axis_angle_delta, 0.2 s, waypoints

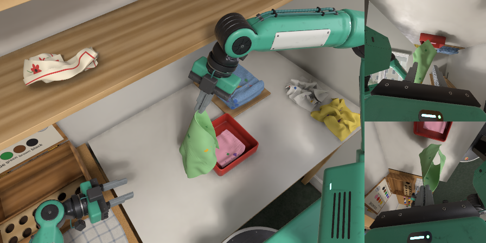R 479 45 415, 5 39 -92, -90 -38 -21, 2. L 485 317 208, -4 -94 -34, 100 -4 -1, 40. Base. Camera 134 279 938, 52 -26 -81, -53 -84 -7

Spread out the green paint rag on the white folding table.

right position: 0.1 0.2 0.0; rotation: -0.73 -0.12 -0.68 9.1; gripper: 0.0
left position: 0.0 -0.1 0.0; rotation: 0.55 -0.48 -0.68 0.3
base: 0.0 0.0 0.0
